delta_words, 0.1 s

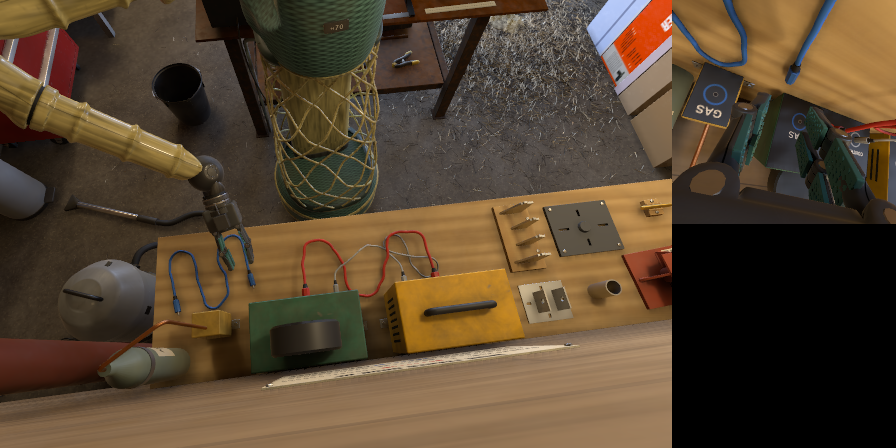R -248 883 226, 29 57 -77, 94 -1 35, 40. Camera 974, 0 94 34, 100 0 0

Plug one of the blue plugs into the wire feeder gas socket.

R right 1 down 7 near 1 tipaway 0
